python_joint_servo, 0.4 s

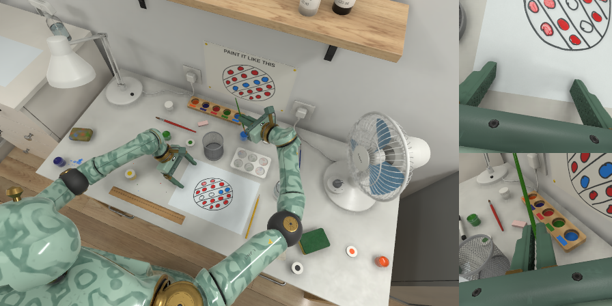R joints 93 46 -79 57 -48 56 -91, 748 -260 900, 51 78 -37, 83 -55 0, 5. L joints 70 5 -56 78 100 -99 -14, 535 -87 766, -11 -54 -84, -98 20 0, 96. Torso joints 179. Base. Camera 192 -323 1700, 45 9 -89, 22 -98 1
right.servo_j([1.618, 0.797, -1.386, 0.987, -0.840, 0.974, -1.589])
right.gripper.move(0.005)
left.servo_j([1.217, 0.091, -0.985, 1.369, 1.748, -1.721, -0.248])
left.gripper.move(0.096)
torso.move(0.179)
base.move(0.000, 0.000, 0.000)

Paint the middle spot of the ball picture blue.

right.servo_j([1.568, 0.699, -1.360, 0.821, -0.830, 1.017, -1.700])
right.gripper.move(0.000)
left.servo_j([1.214, 0.089, -0.988, 1.359, 1.740, -1.720, -0.254])
